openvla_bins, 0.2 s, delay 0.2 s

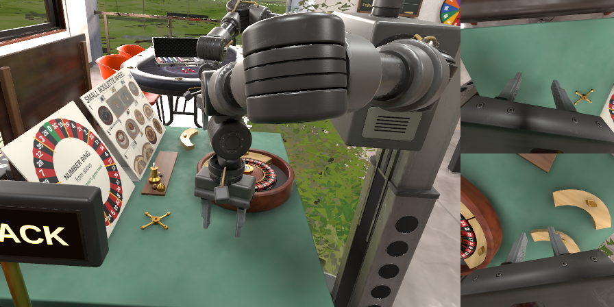R -76 -90 1200, -6 89 44, -63 -38 68, 44. L -16 150 679, -7 89 45, -95 -19 24, 60. Base. Camera 557, 6 -89 -45

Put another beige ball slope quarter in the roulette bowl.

105 121 146 126 164 146 101 128 128 128 128 128 128 139 128 128 128
